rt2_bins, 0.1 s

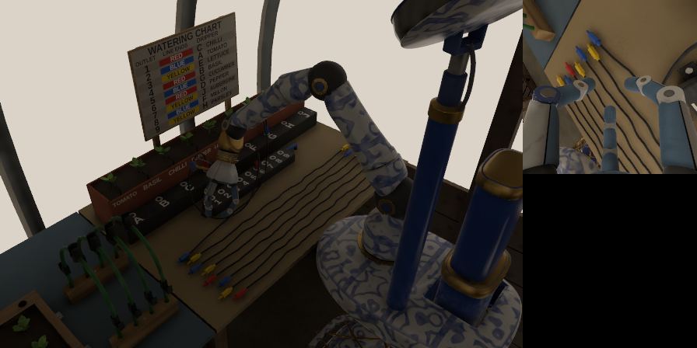R 493 241 98, -15 54 -83, 22 -80 -56, 44, tips 0 -30 147, 26 15 147, -26 15 147. Base. Camera -322 887 1037, 55 -57 -62, -73 -68 -1

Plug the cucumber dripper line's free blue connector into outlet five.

0 128 148 122 130 135 119 176 128 128 128 128 128 128 128 128 128 128 128 128
